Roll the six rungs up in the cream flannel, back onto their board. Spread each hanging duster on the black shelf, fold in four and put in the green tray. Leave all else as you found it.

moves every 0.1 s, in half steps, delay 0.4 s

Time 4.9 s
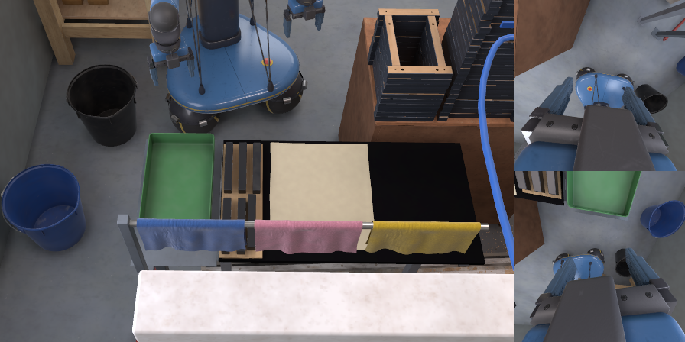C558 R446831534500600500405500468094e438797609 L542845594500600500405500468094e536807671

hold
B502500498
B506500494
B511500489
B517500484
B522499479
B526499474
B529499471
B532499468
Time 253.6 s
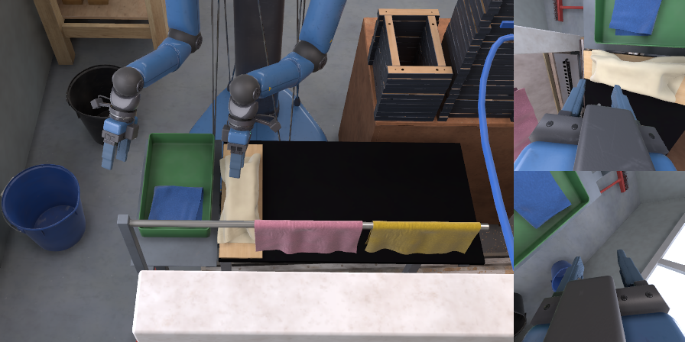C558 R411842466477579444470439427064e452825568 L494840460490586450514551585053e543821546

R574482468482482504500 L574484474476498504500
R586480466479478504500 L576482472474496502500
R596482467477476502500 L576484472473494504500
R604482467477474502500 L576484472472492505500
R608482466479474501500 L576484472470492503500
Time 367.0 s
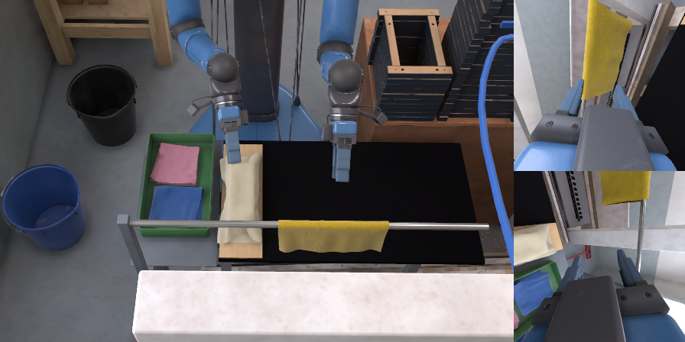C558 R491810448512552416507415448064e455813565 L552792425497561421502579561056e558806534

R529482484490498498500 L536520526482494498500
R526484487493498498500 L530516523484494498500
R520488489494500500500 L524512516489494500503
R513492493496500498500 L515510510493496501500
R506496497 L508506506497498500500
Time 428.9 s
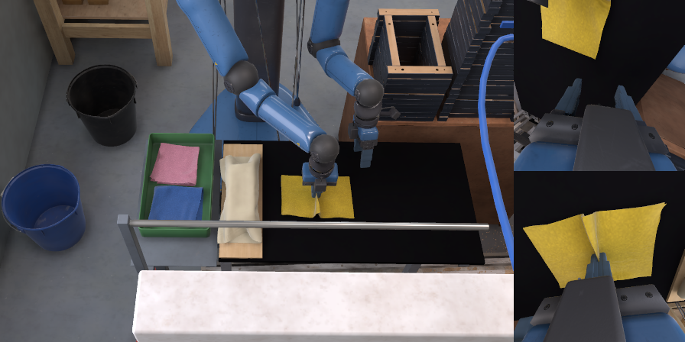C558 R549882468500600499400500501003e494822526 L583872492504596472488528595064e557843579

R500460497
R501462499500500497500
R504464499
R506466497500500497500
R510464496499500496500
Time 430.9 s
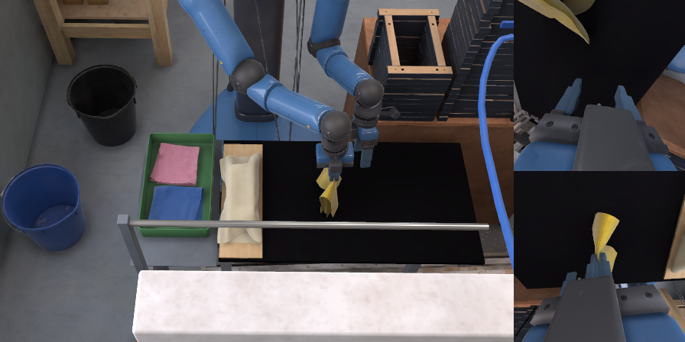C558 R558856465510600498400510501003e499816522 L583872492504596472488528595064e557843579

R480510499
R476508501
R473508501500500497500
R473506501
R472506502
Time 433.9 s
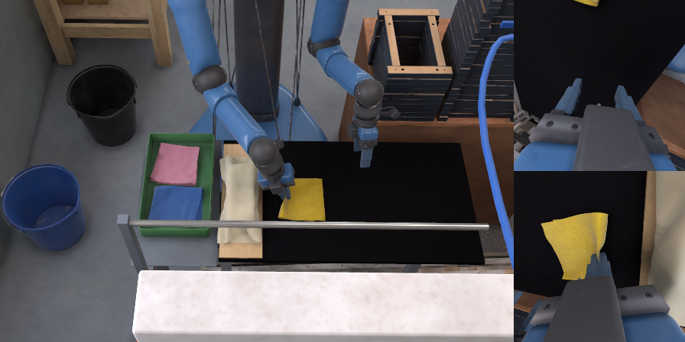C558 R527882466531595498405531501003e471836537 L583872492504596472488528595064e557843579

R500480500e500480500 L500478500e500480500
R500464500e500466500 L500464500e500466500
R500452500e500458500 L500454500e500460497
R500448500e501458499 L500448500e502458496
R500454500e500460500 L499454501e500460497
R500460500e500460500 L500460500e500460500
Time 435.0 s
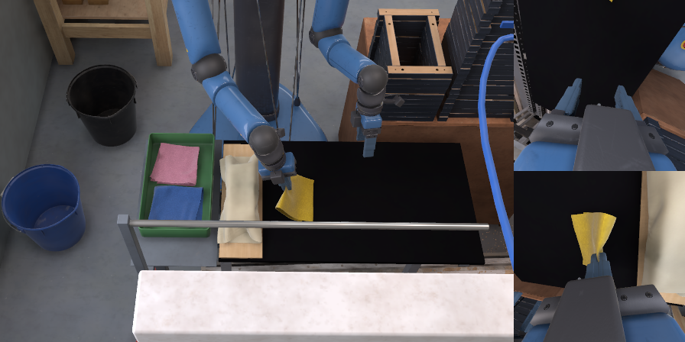C558 R527868466530595498405530501003e471823537 L583857492504596472488528595064e558830579

R500462500e500460500 L500462500e499460501
R500472500e499460501 L500472500e497458506
R500486500e499474501 L499486501e497472506
hold
hold
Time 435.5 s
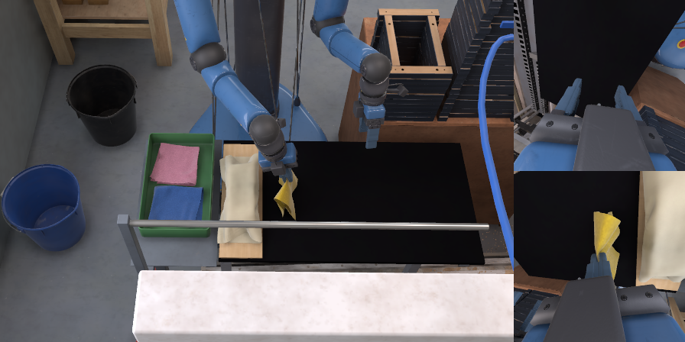C558 R527856466530595498405530501003e471812537 L583845492504596472488528595064e558819578

L501498499
hold
hold
hold
hold
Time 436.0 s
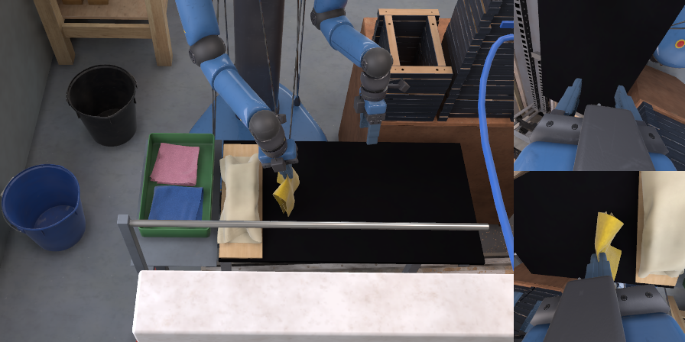C558 R527853466530595498405530501003e471806537 L583842492504596473488528595064e557813579

hold
hold
hold
hold
hold
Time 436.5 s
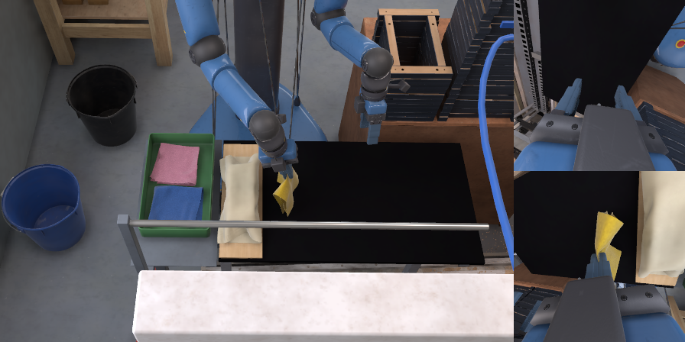C558 R527853466530595498405530501003e471806537 L583842492504596472488528595064e557813579

R499492501500500503500
R497484500500500506500
R496472498498500507500
R493466498498500510500
R493462498498500513500
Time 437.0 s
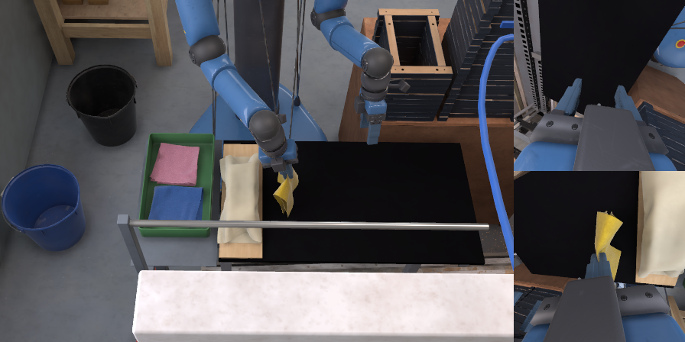C558 R527853466530595498405530501003e471806537 L583842492504596472488528595064e557813579

R490462498500500514500
R487468498500502511500
R483474497498502507500
R472478496497500506500
R458480496496500507500
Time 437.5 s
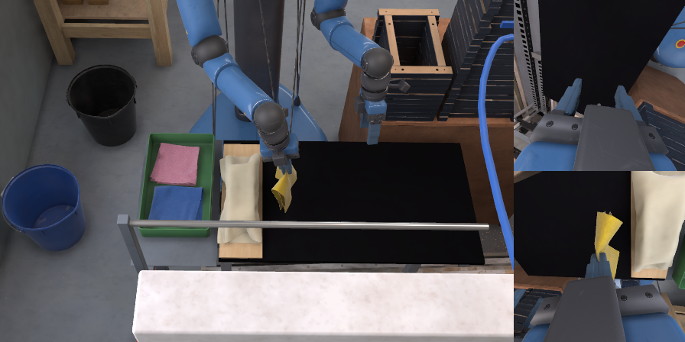C558 R526845465522597497403522501003e473805535 L583842492504596472488528595064e557813579

R444482496496500507500
R432484495496500504500
R428488497496500504500
R425492497497500506500
R419496496498502507500
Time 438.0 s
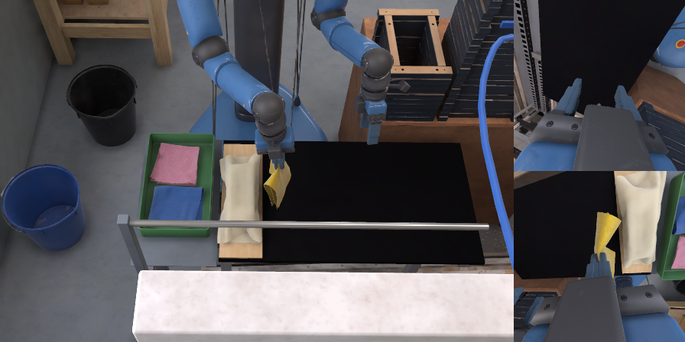C558 R519838465515599494401515501003e473805534 L583842492504596472488528595064e557813579

R414500496498502507500
R405502496498500507500
R397502496498500510500
R393504497498500510500
R391504498500500508500
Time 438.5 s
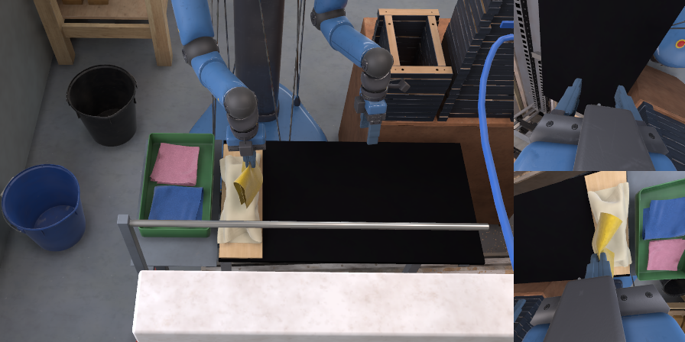C558 R499835463510599491401510501003e466807538 L583842492504596472488528595064e557813579

R393504497500500508500
R395506497
R400506496500500506500
R402506496
R402506499501500504500
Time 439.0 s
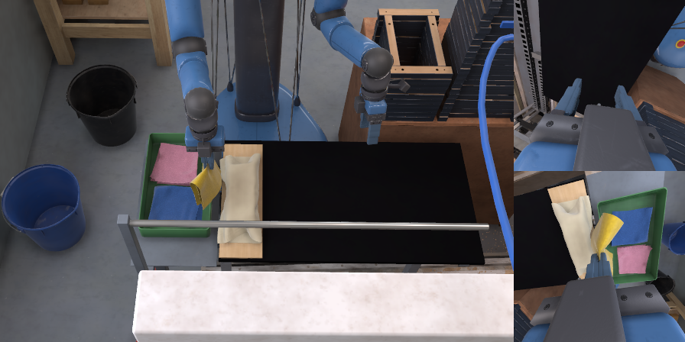C558 R470836463503599490400503501003e457809541 L583842492504596472488528595064e557813579

R402508499504500504500
R405510499504500504500
R412512500504500504500
R422512499506502503500
R434514500
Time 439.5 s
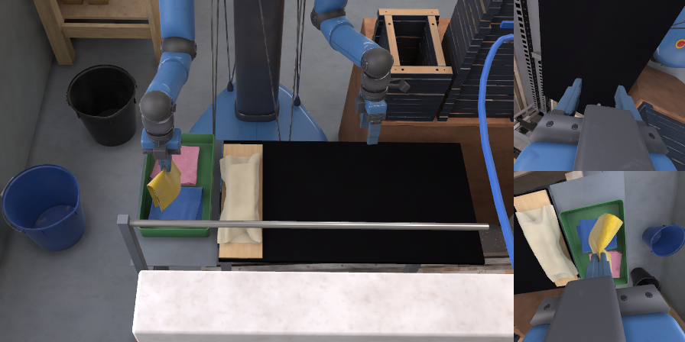C558 R442838462499599490400499501003e450810541 L583842492504596472488528595064e557813579

R443516498503500500500
R450518500504500499500
R459522500504500499500
R467526501503500497500
R479528501503500497500
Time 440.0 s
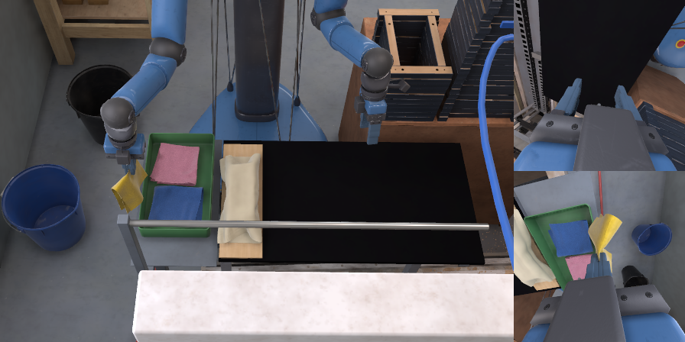C558 R419842462497600494400497502003e443808538 L583842492504596472488528595064e557813579

R490532501502500496500
R500536500
R501540501500500497500
R501536501499500496500
R500526500
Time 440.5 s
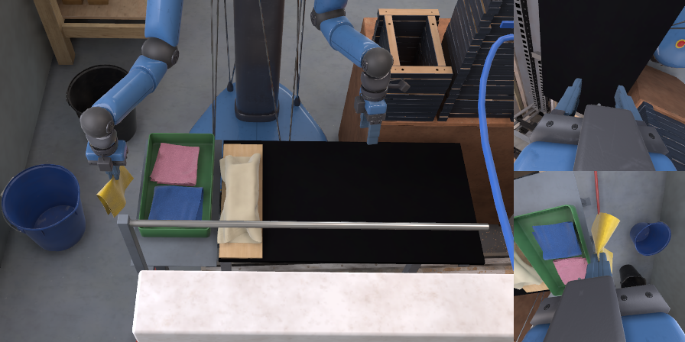C558 R409849462500600498400500501003e439806535 L583842492504596472488528595064e557813579

R500514500
hold
hold
hold
hold
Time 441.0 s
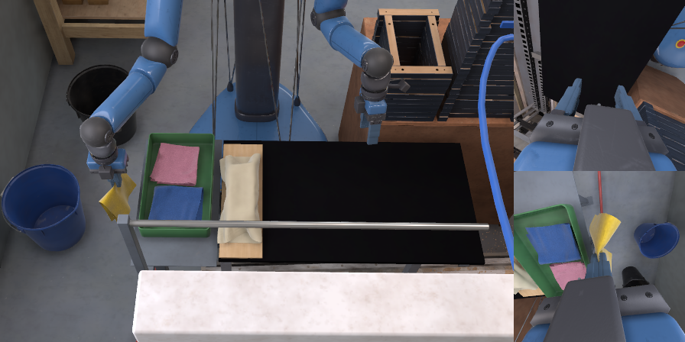C558 R409858462503600498400504501003e439806536 L583842492504596472488528595064e558813579

hold
hold
hold
hold
hold
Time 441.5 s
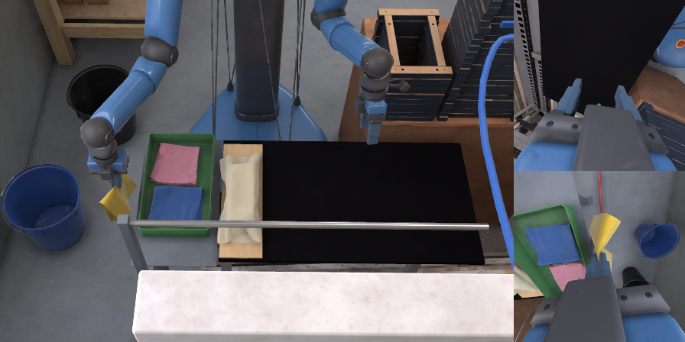C558 R409859462503600498400503501003e439806536 L583842492504596472488528595064e558813579

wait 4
R506504500
R508508500
R514514500
R518518499
R523520501
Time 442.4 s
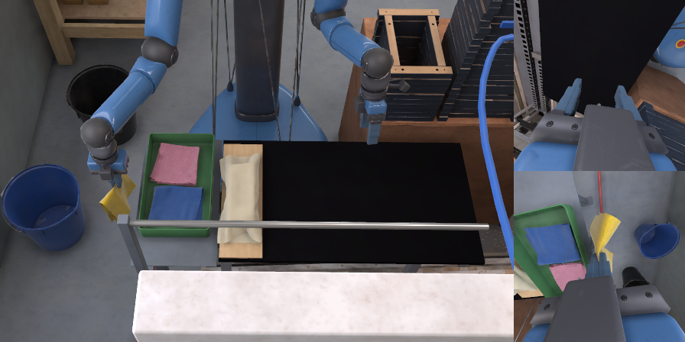C558 R409859462503600498400503501003e439806536 L583842492504596472488528595064e557813579

R524520499
R525518501
R527516499
R530516499500500503500
R531514501
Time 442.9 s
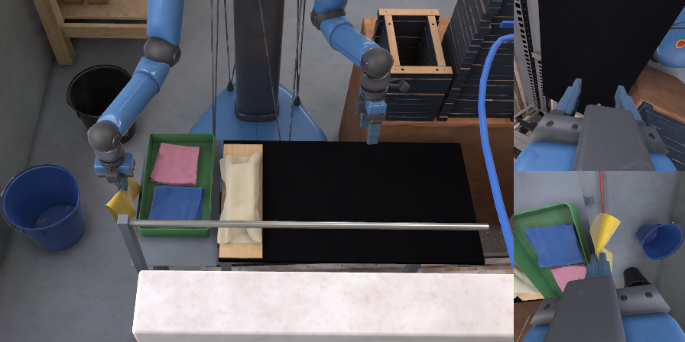C558 R413863462503600498400503501003e440807537 L583842492504596472488528595064e558813579

R533512499500500503500
R533512499500500506500
R534512501500500506500
R533510499500500506500
R531508498501500507500
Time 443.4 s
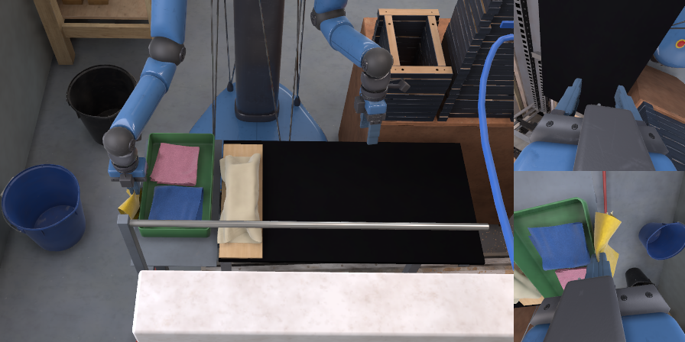C558 R421868462502600498400502501003e444808539 L583842492504596472488528595064e558813579

R531508501503500509500
R531508501503500511500
R531508501503500511500
R533508499501500510500
R533508499500500508500
